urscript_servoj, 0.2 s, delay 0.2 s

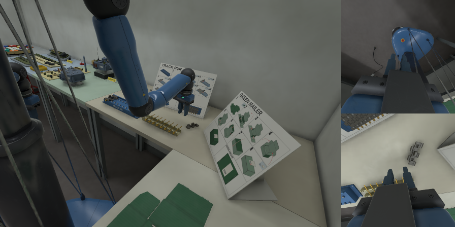R joints 36 13 97 1 -106 -2, 438 -472 83, 6 -2 -100, -55 -83 -1, 28. L joints 2 -42 143 0 -101 -2, 185 220 89, 0 0 -100, 0 -100 0, 17. Torso joints 719. Base. Camera -417 -417 547, 87 2 -49, 7 -99 9
servoj([0.6289, 0.2193, 1.6853, 0.0145, -1.8442, -0.0359]) # right
rq_move(178) # right
servoj([0.0422, -0.7276, 2.4906, 0.0008, -1.7640, -0.0420]) # left
rq_move(209) # left
set_torso([0.719])
set_base([0.000, 0.000, 0.0000])

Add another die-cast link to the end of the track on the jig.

servoj([0.7472, 0.3346, 1.4484, 0.0007, -1.7816, 0.2446]) # right
servoj([0.0481, -0.7276, 2.4901, 0.0009, -1.7636, -0.0479]) # left
set_base([0.000, 0.000, -0.0001])
